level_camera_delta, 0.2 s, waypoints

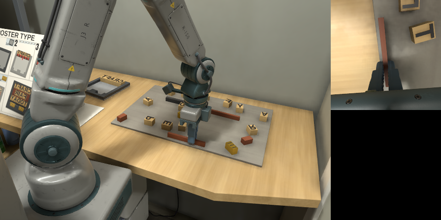R 89 474 640, 1 100 0, 41 0 91, 7. Base. Camera 503, 1 51 86, 100 -2 0

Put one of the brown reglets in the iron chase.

R500498500500500500498 B500500500
